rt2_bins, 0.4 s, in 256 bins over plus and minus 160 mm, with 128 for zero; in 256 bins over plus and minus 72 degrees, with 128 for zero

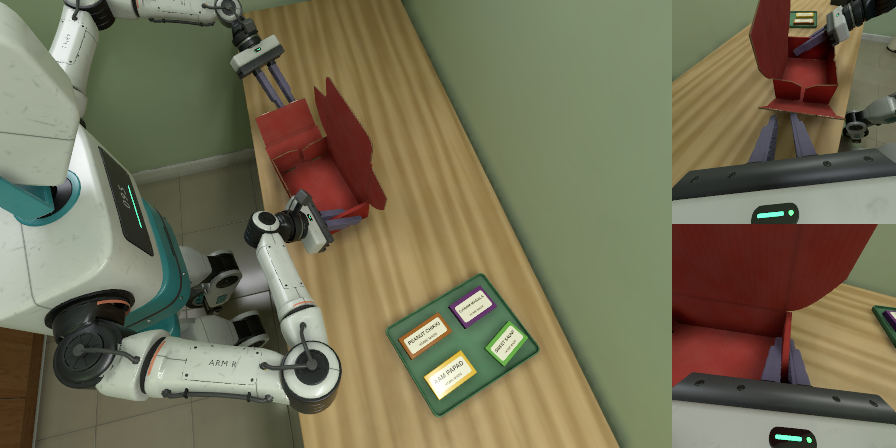R 546 -117 893, 82 0 -58, 0 -100 -1, 9. L 534 225 958, 17 -74 -65, -96 -27 6, 24. Base. Camera 353 -449 1685, 17 39 -91, 89 -46 -3

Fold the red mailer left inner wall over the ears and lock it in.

0 128 128 128 128 128 128 255 131 95 150 131 143 156 184 128 128 128
